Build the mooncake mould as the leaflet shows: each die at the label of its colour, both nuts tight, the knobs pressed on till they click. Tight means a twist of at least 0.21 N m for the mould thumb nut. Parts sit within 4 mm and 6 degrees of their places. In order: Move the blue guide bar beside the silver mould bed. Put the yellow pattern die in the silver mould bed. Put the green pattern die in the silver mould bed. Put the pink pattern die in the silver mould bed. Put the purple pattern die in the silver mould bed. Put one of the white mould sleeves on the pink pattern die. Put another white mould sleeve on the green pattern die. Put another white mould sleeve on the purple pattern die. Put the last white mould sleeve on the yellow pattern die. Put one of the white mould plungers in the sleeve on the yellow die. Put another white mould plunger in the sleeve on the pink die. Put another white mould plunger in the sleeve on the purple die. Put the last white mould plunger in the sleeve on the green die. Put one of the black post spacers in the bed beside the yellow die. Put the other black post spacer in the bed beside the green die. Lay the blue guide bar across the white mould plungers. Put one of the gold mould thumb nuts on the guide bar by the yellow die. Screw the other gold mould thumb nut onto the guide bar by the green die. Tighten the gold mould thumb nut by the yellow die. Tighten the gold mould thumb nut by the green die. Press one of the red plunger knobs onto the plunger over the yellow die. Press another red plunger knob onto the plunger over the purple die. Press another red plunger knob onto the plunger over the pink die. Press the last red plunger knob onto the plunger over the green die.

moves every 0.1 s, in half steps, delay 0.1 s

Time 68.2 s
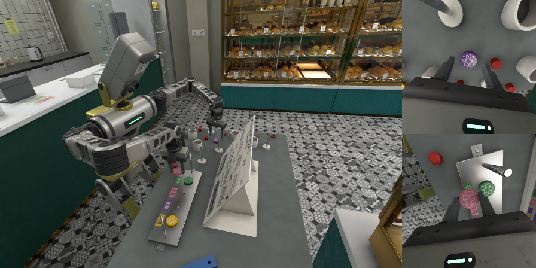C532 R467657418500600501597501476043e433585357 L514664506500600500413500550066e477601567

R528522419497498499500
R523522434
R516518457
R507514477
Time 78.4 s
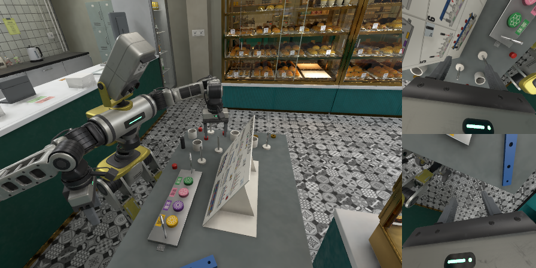C532 R417627348500600500537500407057e349597340 L513628456500600499400500497077e507590526

L556500589502490499500
L556506587500490500500
L554512588500492500500
L554518588502490499500
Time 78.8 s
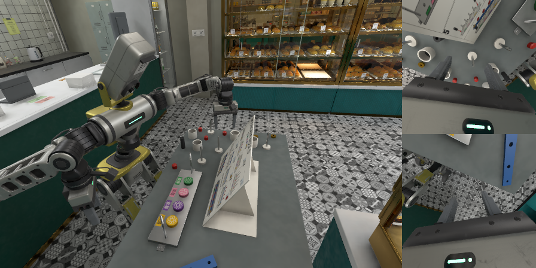C532 R417627348500600500537500407057e349597340 L524628473500600499400500491077e502592537

L554524588502490499500
L556530581502492499500
L556536570500492500500
L561540552500492500500
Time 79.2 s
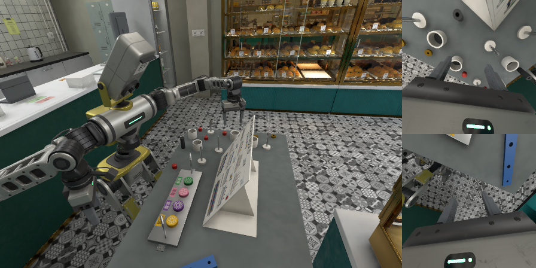C532 R417627348500600500537500407057e349597340 L538635493499600500401499484077e496597549

L571544530501490497500
L577548504501492497500
L579550485500492500500e533500447
L573552478500492500500e534502443
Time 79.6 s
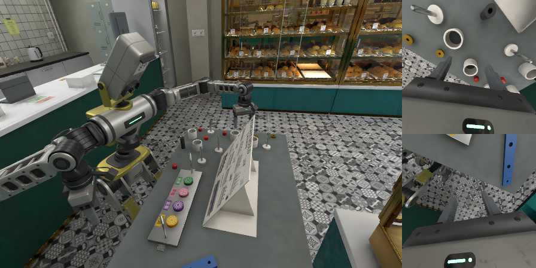C532 R417627348500600500537500407057e349597340 L552644496499600500402499478077e498598545

L560548478e531512446
L541544483501498497500
L522534489499498498500
L508520493499498498500
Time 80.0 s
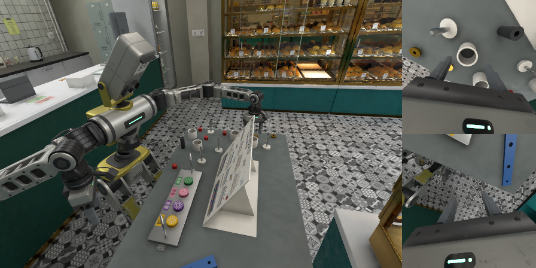C532 R417627348500600500537500407057e349597340 L564655493499600501403499475077e504600534

L503508497
hold
hold
L502506499
L504514499
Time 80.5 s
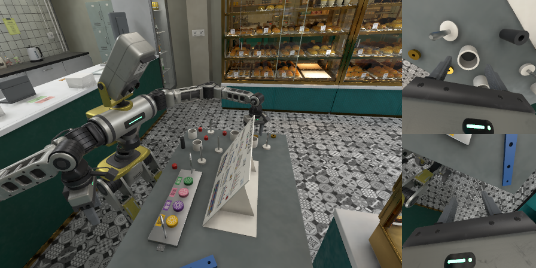C532 R417627348500600500537500407057e349597340 L564657492500600500403500474077e505601533

L504524499
L502532499
L502534499
L500530500
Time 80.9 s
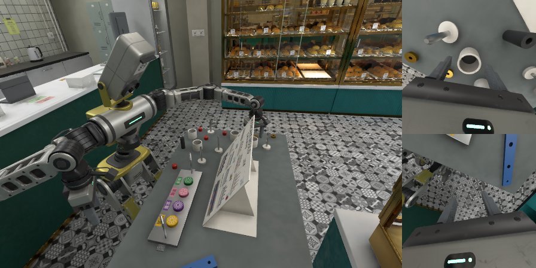C532 R417627348500600500537500407057e349597340 L565662492500600500404500474077e505604532

L500522500
L500512500
hold
hold
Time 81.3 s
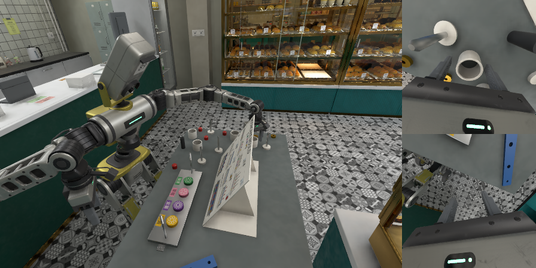C532 R417627348500600500537500407057e349597340 L565667492500600500403500474077e505605532

L500500500500500500463
hold
hold
hold
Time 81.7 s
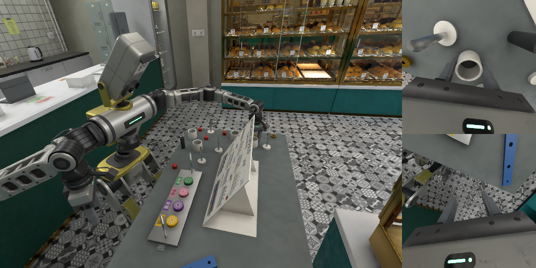C532 R417627348500600500537500407057e349597340 L565667492500600500403500474053e505605532

hold
hold
L498490501
L492478502
L479464507500502500500
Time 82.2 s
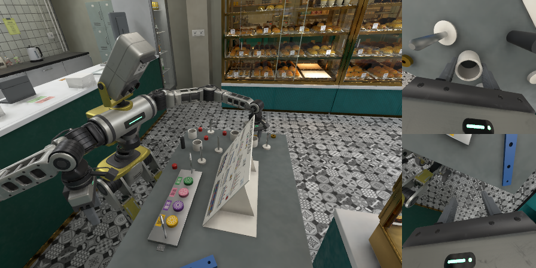C532 R417627348500600500537500407057e349597340 L564664492500600500403500474053e505604533

L464454512500504500500
L443448519500506500500
L425448522499508503500
L420448513499508503500
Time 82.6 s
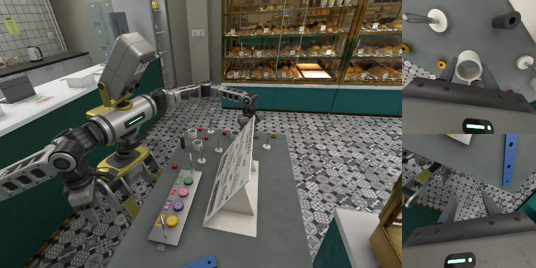C532 R417627348500600500537500407057e349597340 L555655496501600500403501478053e501601541

L422450500501510502500
L427452475501510502500
L433456455501510502500
L437462436501510502500
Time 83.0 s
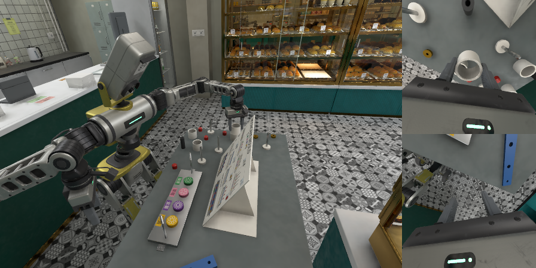C532 R417627348500600500537500407057e349597340 L536643492500600500401501486053e495599550

L441468420498510501500e523486467
L442476414500510500500e528480457
L440484412501510502500e531482448
L440488412499510503500e531490446
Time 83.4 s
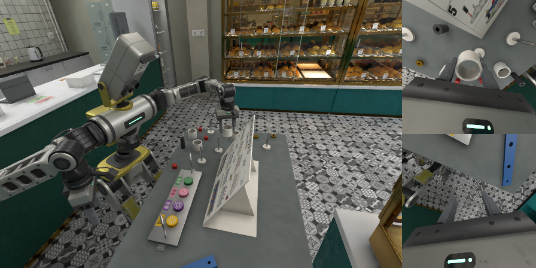C532 R417627348500600500537500407057e350597340 L523637474500600501400500493053e501595541

L441488414498510501500
L441490414500510500500
L440490412500510500500
L440490412498510501500
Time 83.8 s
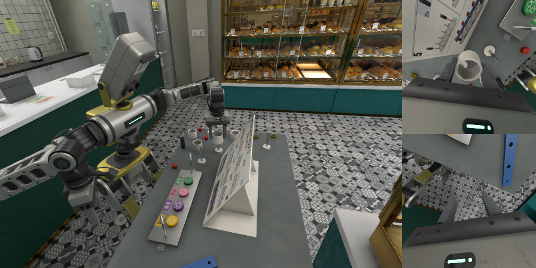C532 R417627348500600500537500407057e350597340 L511635457500600501400500500053e506593530

L438490413498510501500
L441492414500512500500
L441498414500512500500e506486408
L444508417498510501500e499488414
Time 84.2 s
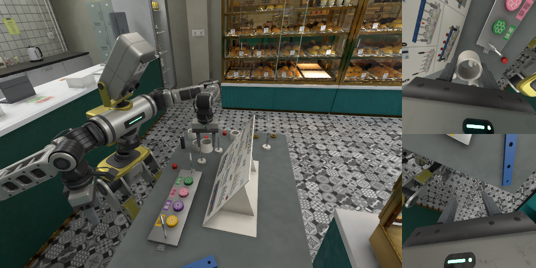C532 R417627348500600500537500407057e350597340 L498633438500600501400500509053e510591510

L445520421498508501500
L447536422498508501500
L449550426500510500500
L449556428500510500500
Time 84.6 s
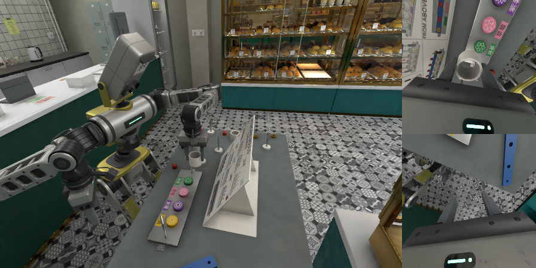C532 R417627348500600500537500407057e350597340 L484641418500600501401500516053e508592485

L452558429498508501500
L459554440498506501500
L467548452498506501500
L479536469
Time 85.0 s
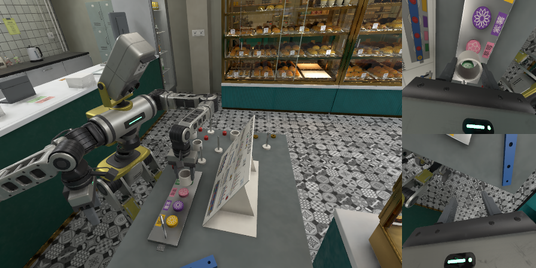C532 R417627347500600500537500407057e350597340 L475652406500600501402499521053e504596473

L488522483499502498500
L496510493
hold
L500500500
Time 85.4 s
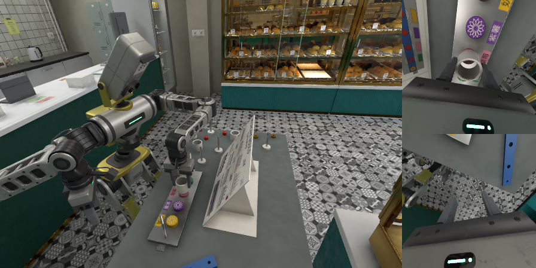C532 R417627348500600500537500407057e350597340 L473656402500600500403500523053e502599468

hold
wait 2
L502504499
L501508497
L501514497
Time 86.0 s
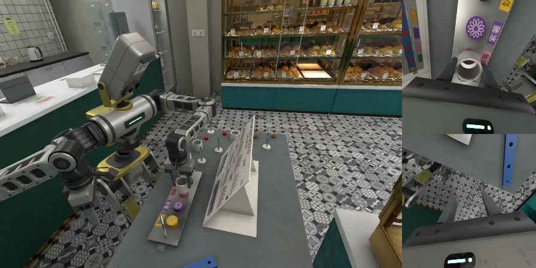C532 R417627348500600500537500407057e349597340 L473657402500600500403500523053e501600468

L499516498
L500516500
L500516500
L500516500
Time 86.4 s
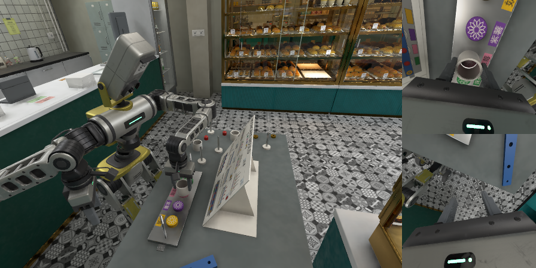C532 R417627348500600500537500407057e349597340 L473660402500600500403500523053e501601468

L499514498
L500512500
L500508500
L500504500
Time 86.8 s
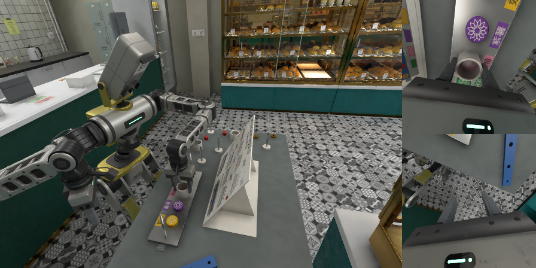C532 R417627348500600500537500407057e349597340 L473663402500600500403500523053e501603468

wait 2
L500504500500500500515
hold
L500502500
hold
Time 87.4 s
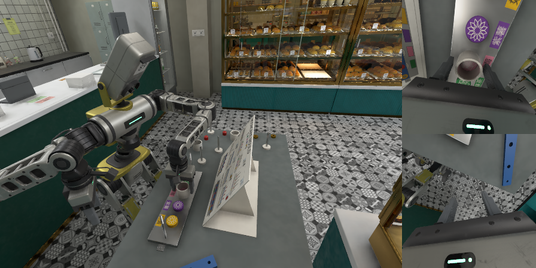C532 R417627348500600500537500407057e349597340 L473664402500600501403500523068e501603467

L500492500498500501509
L500484500
L503468503
L505450509
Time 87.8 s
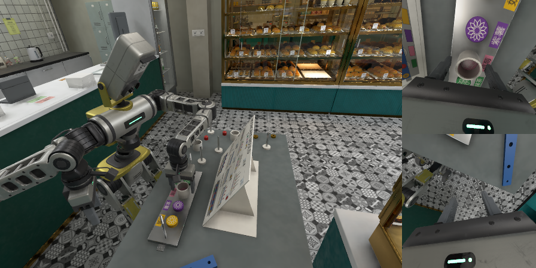C532 R417627348500600500537500407057e349597340 L473662402500600500403500523077e501602468

L512434517
L519428532
L528428548
L538432559
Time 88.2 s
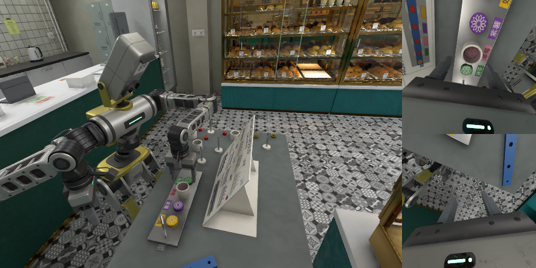C532 R417627347500600500537500407057e349597340 L475648406500600500403500523077e504596473

L542436566502502499500
L544440570
L544448572
L547460575
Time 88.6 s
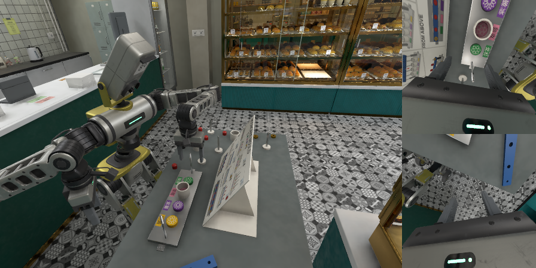C532 R417627348500600500537500407057e349597340 L484634420500600500403500523077e508589488

L549476579
L552490582
L553502586
L553512586500502500500
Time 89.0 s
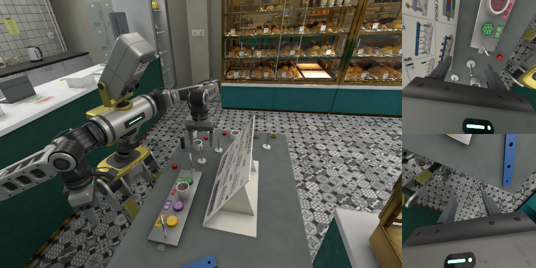C532 R417627348500600500537500407057e349597340 L497628440500600500403500524077e510590512

L553516586
L553516586e478510587
L553514586
L553514586
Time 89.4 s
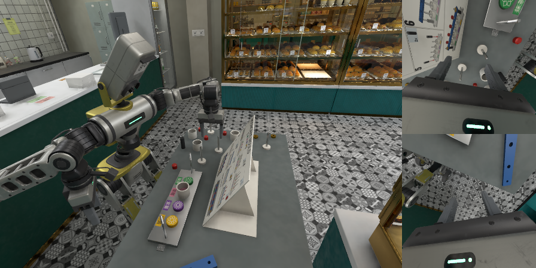C532 R417627348500600500537500407057e349597340 L509631459500600499403500524077e505593532

L553518586
L553518586
L553522586502502499500
L552526584
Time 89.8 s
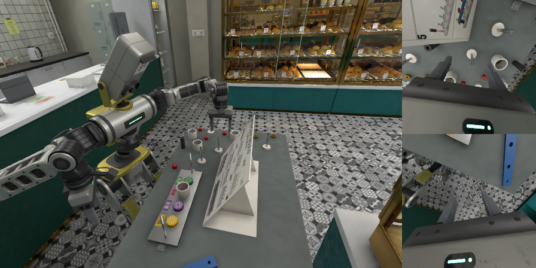C532 R417627348500600500537500407057e349597340 L519634476500600499403500524077e499596543

L552530582
L551534580500500500500
L549540579
L546546576
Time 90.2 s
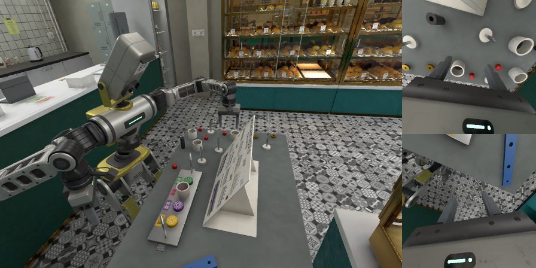C532 R417627348500600500537500407057e349597340 L532642496500600500403500525077e490600555

L540548565
L533548550
L521542533
L510532518
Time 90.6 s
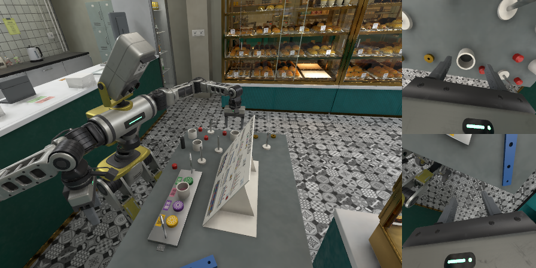C532 R417627348500600500537500407057e349597340 L540652509500600500403500525077e488601558

L505518509
hold
L500502500
L499500498
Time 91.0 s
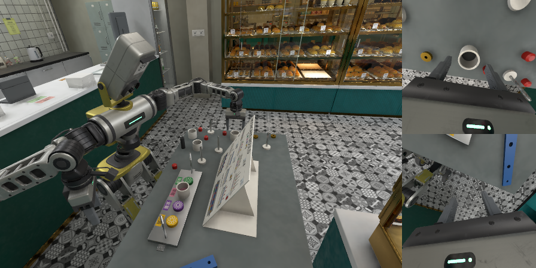C532 R417627348500600500537500407057e349597340 L542656511500600500403500525077e487602559

hold
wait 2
L500506500
L500516500
L501526502
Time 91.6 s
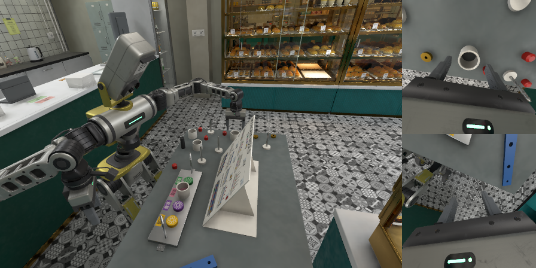C532 R417627348500600500537500407057e349597340 L542657511500600500403500525077e487602559

L501532502
L500534500
L500532500
L500522500
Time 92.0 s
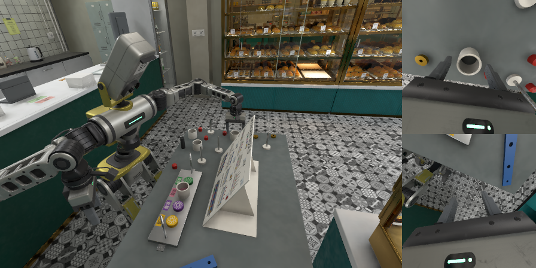C532 R417627348500600500537500407057e349597340 L542664511500600500403500525077e487603558

L500512500
hold
hold
L500500500500500500463
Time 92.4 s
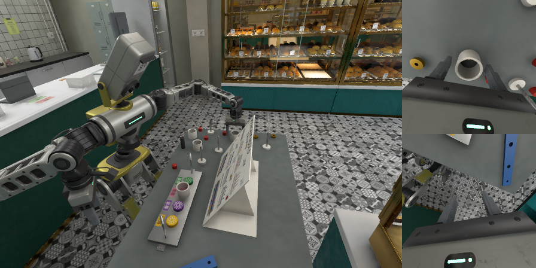C532 R417627348500600500537500407057e349597340 L542667511500600500403500525077e487604558

hold
hold
hold
hold
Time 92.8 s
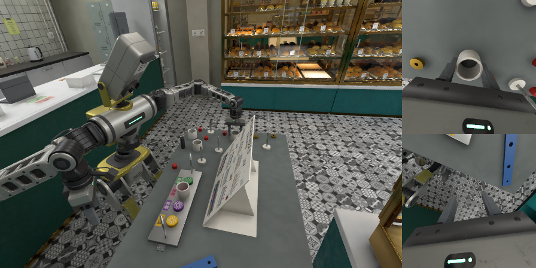C532 R417627348500600500537500407057e349597340 L542667511500600500403500525053e487604558

hold
L499488498
L496476495
L489460485
L480446471
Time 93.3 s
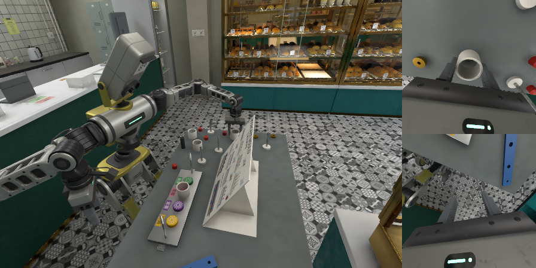C532 R417627348500600500537500407057e349597340 L540662510500600500403500525053e487603558

L468434454e508484493
Re498496501 L459430440e515482487
L456430435
L451432432
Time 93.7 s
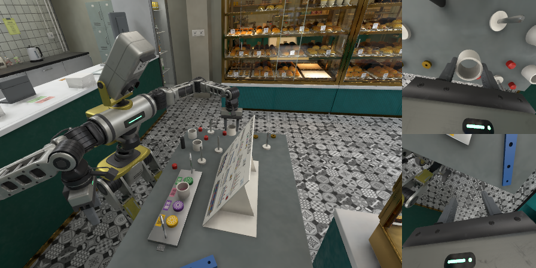C532 R417627348500600500537500407057e349596340 L533648499501600500403501525053e489600557

L449436428
L448444424
L445456421e535482453
L442466418e535476447
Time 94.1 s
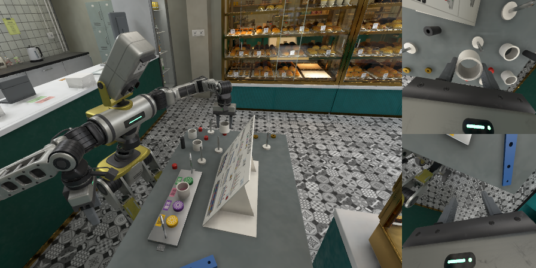C532 R417627348500600500537500407057e349597340 L522635483501600500403500525053e495598550

L441476414500498500500
L439482410
L439486410
L437486411
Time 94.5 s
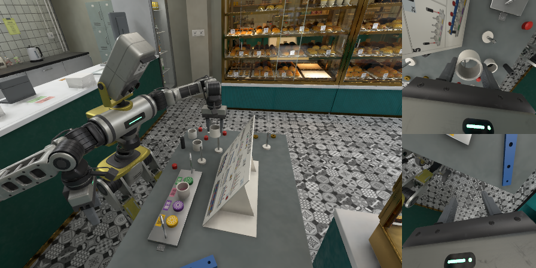C532 R417627348500600500537500407057e350597340 L508630464501600501403500524053e503593536

L437486411
L437486411499498503500
L437486411e511474404
L437490411e502470403
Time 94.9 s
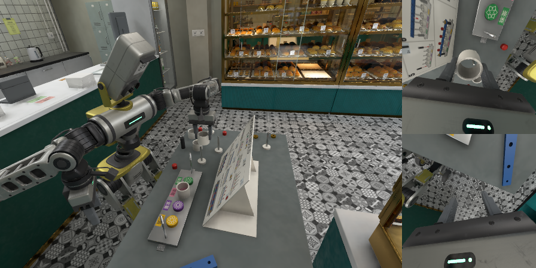C532 R417627348500600500537500407057e350597340 L494627444500600500403500524053e509589515

L441500414e496480403
L444514419e493498408
L453536433e492510425
L464558448
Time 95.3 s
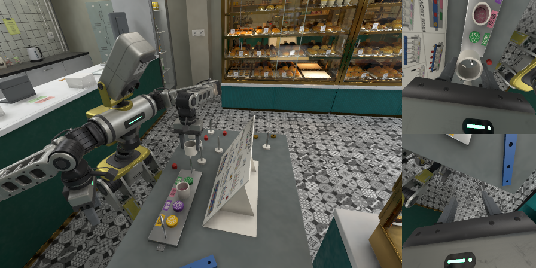C532 R417627347500600500537500407057e349597340 L480630424500600501403500524053e508586490

L479578467498498501500
L488588483
L496584493
L499572498
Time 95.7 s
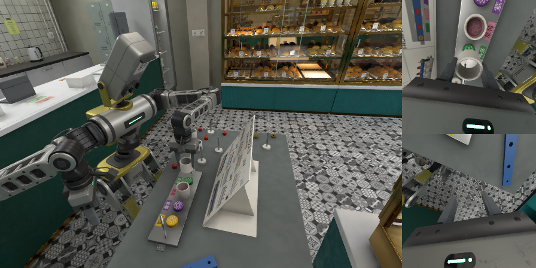C532 R417627348500600500537500407057e349597340 L477648419500600500403500523053e508595484

L501552502
L501532502
L498514501
L500504500
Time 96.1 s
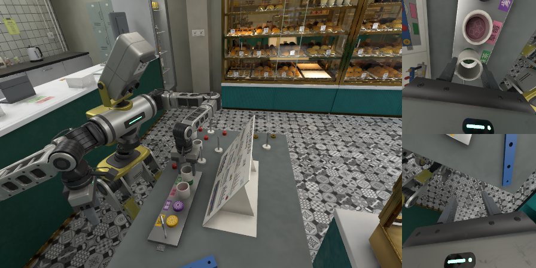C532 R417627348500600500537500407057e349597340 L477656419500600500403500523053e508599484

hold
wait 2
L500502500
L502508499
L502514499
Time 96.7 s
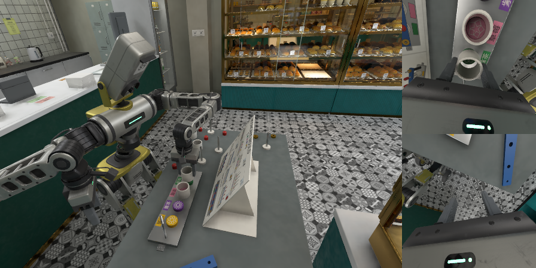C532 R417627348500600500537500407057e349597340 L477657419500600500403500523053e508599484

L502518499
L499516498
L499514498
L500516500
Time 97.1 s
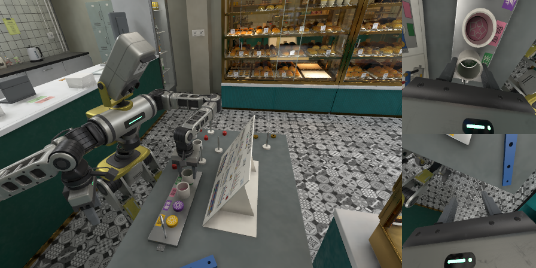C532 R417627348500600500537500407057e349597340 L477660419500600500403500523053e508601484

L500516500
L500512500
L500508500
hold
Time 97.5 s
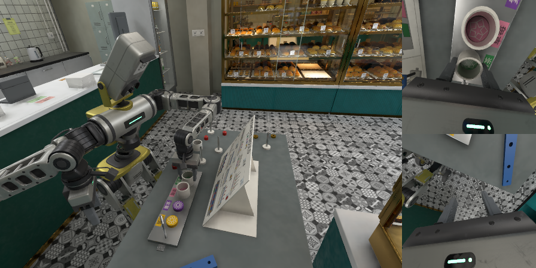C532 R417627348500600500537500407057e349597340 L477663419500600500403500523053e508603484

hold
hold
L500500500
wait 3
R502494506500500500520 L500500500500500500515
R507490515499498498500
R517490532501494496500 L500490500
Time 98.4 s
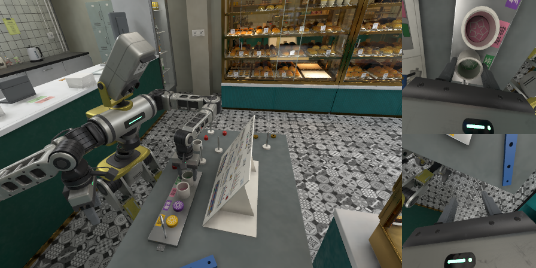C532 R417626348500600500537500407074e350596340 L477663419500600500403500523068e508603484

R526490553503490495500 L501478502
R537494574504486494500 L502458508
R544500589504482492500 L505442515
R545502595506482492500 L511438534500502500500
